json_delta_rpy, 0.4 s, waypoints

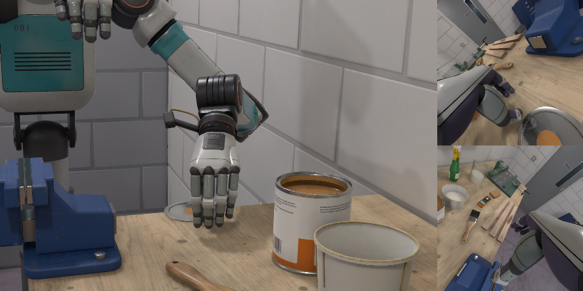R 623 46 322, 0 0 -100, 100 0 0, 93, tips 15 -10 122, 21 103 119, 4 105 123, -13 105 119, -28 101 98. L 550 217 24, 16 -6 -99, -92 35 -17, 35, tips 16 -20 123, 21 -70 123, 4 -70 123, -12 -70 120, -27 -72 107. Camera 1456 -48 379, -92 29 -24, 30 95 2

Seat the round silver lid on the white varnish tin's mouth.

{"right": {"position": {"x": -0.8, "y": 0.2, "z": 0.7}}, "left": {"position": {"x": -22.1, "y": -3.5, "z": 30.0}, "rotation": {"roll": -6.0, "pitch": -15.1, "yaw": -1.2}, "grip": 0.33, "thumb": {"thumb_x": -1.0, "thumb_y": -4.1, "thumb_z": -0.9}, "index": {"index_x": 0.0, "index_y": -0.4, "index_z": 0.0}, "middle": {"middle_x": 0.0, "middle_y": -0.1, "middle_z": 0.2}, "ring": {"ring_x": -0.1, "ring_y": -0.6, "ring_z": 0.1}, "little": {"little_x": -0.8, "little_y": -0.6, "little_z": 0.1}}}
